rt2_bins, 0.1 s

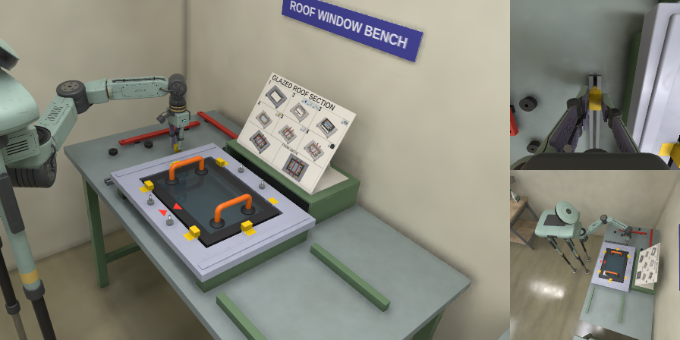R 794 58 85, 0 0 -100, -12 -99 0, 19. Base. Camera -147 -1172 953, 64 55 -53, 69 -72 8

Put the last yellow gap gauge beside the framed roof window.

0 128 128 128 128 128 128 231 131 129 128
